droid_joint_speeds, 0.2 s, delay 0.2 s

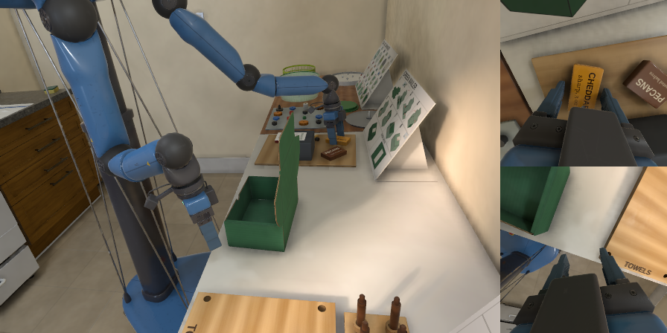R joints 23 -5 120 5 -106 -64, 401 -332 922, 18 2 -98, 66 -74 10, 60. L joints 27 32 51 6 -77 -43, 591 453 828, 15 -4 -99, -25 -97 0, 70. Torso joints 742. Base. Camera 753 -875 1426, -35 81 -47, 94 33 -11

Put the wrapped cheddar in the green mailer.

[0.00, 0.00, 0.00, 0.00, 0.00, 0.00, 0.36, 0.00, 0.00, 0.00, 0.00, 0.00, 0.00, 0.57, 0.000, 0.000, 0.000, 0.00]
